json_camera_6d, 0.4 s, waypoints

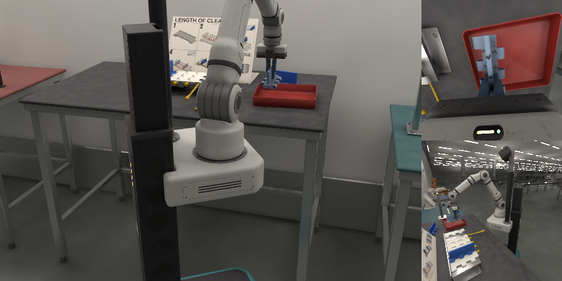R 237 -257 1787, 2 92 40, 95 11 -29, 8. Base. Camera 585, -2 -92 -40
{"arm": {"position": [0.237, -0.257, 1.787], "rotation": [0.305, -0.382, 0.872, 0.952, 0.105, -0.287], "gripper": 0.008}, "base": [0.000, 0.000, 0.000]}

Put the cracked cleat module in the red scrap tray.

{"arm": {"position": [0.243, -0.246, 1.790], "rotation": [0.305, -0.382, 0.873, 0.952, 0.101, -0.288], "gripper": 0.000}, "base": [0.000, 0.000, 0.000]}
